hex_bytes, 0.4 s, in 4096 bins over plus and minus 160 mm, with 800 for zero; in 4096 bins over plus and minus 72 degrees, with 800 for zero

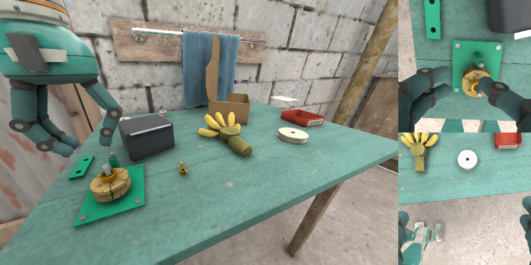R 340 -125 171, -12 91 41, 95 -1 31, 126, tips 0 -75 146, 12 74 147, -12 74 147. L -180 103 185, 0 100 1, 93 0 36, 31, tips 0 25 146, 12 -23 147, -12 -23 147. Base. Head -15 26. Camera 202, 0 43 90, 100 0 0

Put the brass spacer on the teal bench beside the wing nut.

8008008008008008000008008008008008008008008008006AC90B8EB800800800C0F800800800800800800800800800800800800800800
